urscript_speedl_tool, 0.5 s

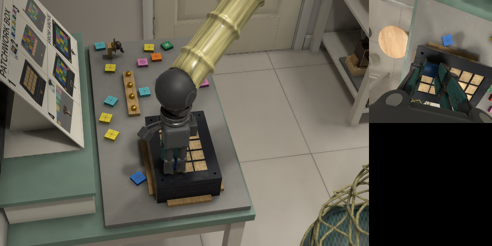R 7 988 789, 0 100 0, -18 0 98, 30. Camera 1916, 3 74 68, 100 -3 0

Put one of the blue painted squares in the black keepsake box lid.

speedl(in_tool([0.000, 0.001, 0.013, 0.00, 0.00, 0.00]), a=5)
rq_move(196)
